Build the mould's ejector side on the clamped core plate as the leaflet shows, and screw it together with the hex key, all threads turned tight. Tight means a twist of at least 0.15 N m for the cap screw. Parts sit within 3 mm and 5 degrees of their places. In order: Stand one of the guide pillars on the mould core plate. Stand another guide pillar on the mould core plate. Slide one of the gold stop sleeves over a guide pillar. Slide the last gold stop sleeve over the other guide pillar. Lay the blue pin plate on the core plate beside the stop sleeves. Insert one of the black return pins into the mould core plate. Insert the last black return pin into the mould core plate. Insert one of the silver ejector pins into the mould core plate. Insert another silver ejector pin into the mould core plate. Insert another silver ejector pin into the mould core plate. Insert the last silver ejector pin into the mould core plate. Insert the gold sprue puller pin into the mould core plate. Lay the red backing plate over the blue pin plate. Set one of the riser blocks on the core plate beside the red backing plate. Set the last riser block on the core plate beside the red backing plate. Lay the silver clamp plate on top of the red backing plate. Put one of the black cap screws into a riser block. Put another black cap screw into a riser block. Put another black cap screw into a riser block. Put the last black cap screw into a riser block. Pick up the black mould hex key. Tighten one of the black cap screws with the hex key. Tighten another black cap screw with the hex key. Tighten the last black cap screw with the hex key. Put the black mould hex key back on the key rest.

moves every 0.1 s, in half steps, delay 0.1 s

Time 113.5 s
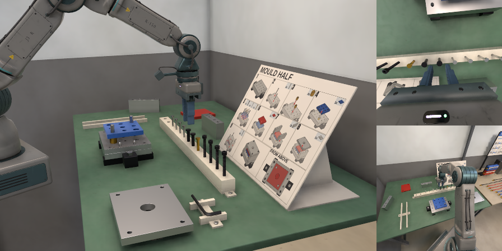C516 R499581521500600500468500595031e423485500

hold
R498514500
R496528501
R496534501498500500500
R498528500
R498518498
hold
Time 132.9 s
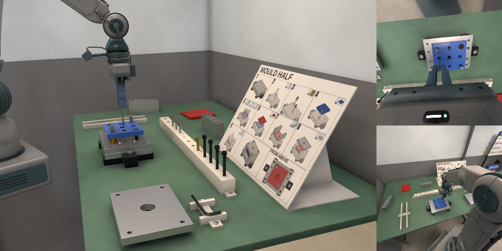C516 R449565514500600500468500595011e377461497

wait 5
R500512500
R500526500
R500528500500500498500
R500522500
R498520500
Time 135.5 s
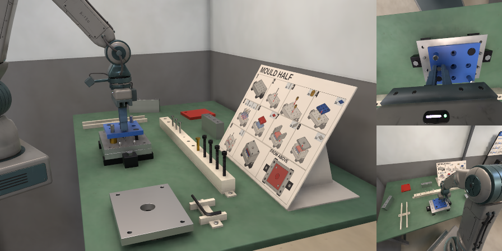C516 R449584514500600499468501595011e389464498

hold
hold
R502498502
R510484506
R524472515e501500496
R550470534e527510500
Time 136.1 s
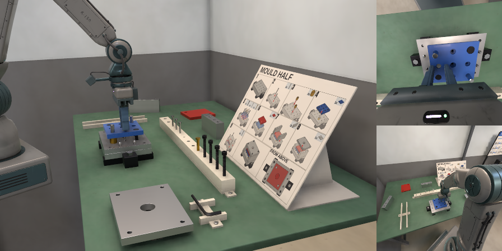C516 R451582515500600499468501595026e389464498

R577480551
R594490563
R598494565502500500500
R598494565
R598494565
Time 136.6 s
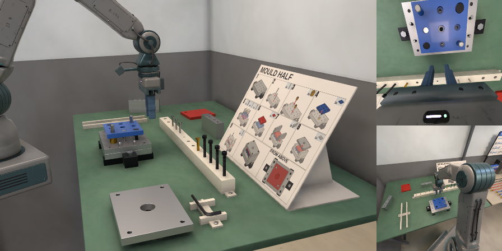C516 R472578529500600500468500595026e402470501

R591500562
R581508554
R555520535
R529526518
R508520507
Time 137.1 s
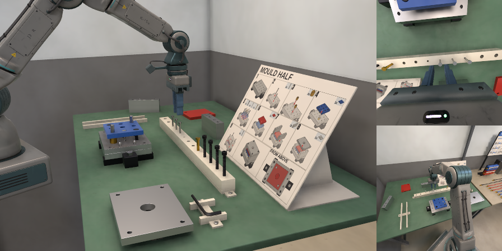C516 R491580541500600500468500595026e419482508

hold
hold
hold
hold
R500512500
R500526500
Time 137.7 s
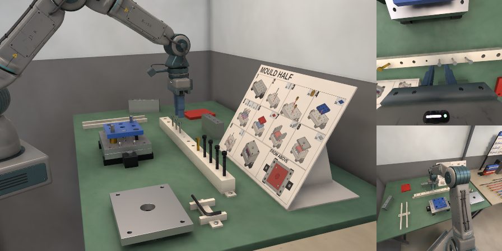C516 R492582542501600500468500595026e420484509

R500534500500500502500
R500528500
R500516500
R498506500
hold
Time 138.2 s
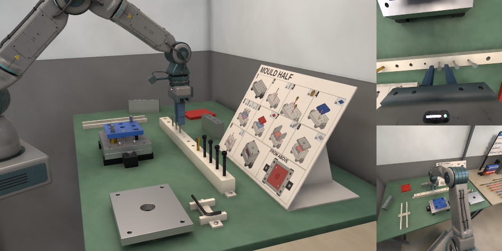C516 R492588542500600500468500595026e423486510

hold
R500500500500500500474
hold
hold
hold
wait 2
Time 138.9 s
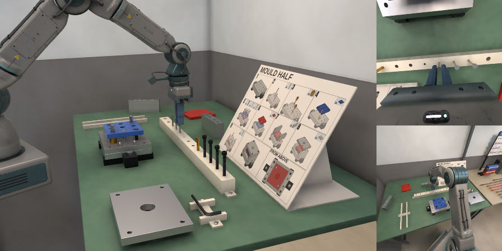C516 R492588542500600500468500595011e423486510

R500498500
R500484500
R500468500
R500454500
R498446498
R486432493
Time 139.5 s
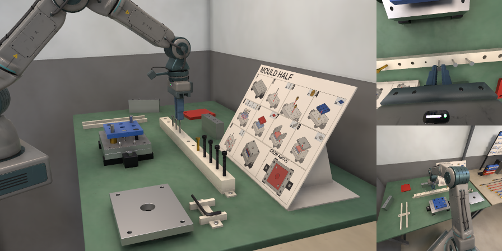C516 R491583542500600500468500595011e421484509

R466422485
R442430476
R421446468
R408468463
R401480458
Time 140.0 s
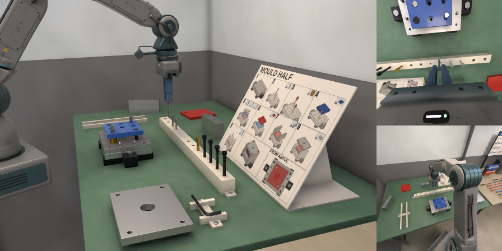C516 R481566538500600500468500595011e407473505

R399488459
R399488459
R399488459
R401490460
R410496462
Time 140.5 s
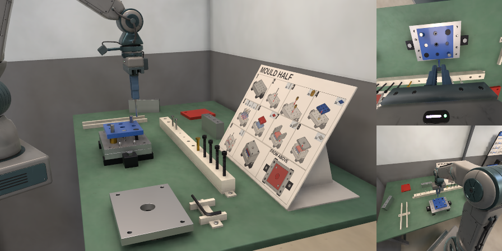C516 R455562527500600500468500595011e382462499

R421502468
R448514479
R473522490
R493520495
hold
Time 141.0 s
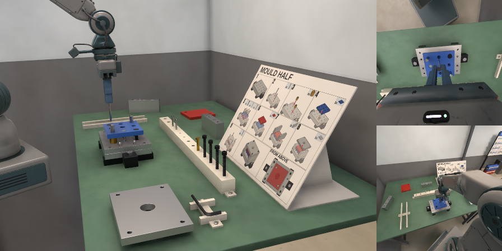C516 R438564521500600500468500595011e367459497

hold
hold
hold
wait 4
R498512500
R498526500500500498500
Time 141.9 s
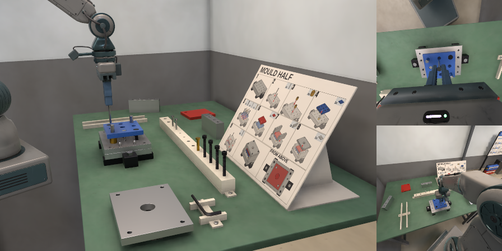C516 R438565520500600500468500595011e368459497

R498528500
R500520500
R498520500
R500526500
R500530500
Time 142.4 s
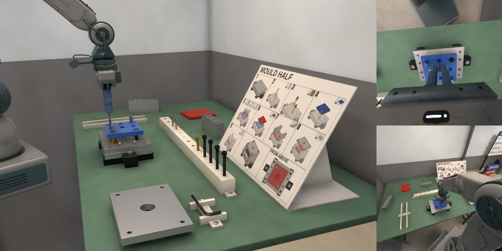C516 R437572520501600500468500595011e371460498

R500532500
R500528500
R500520500
R500510500
hold
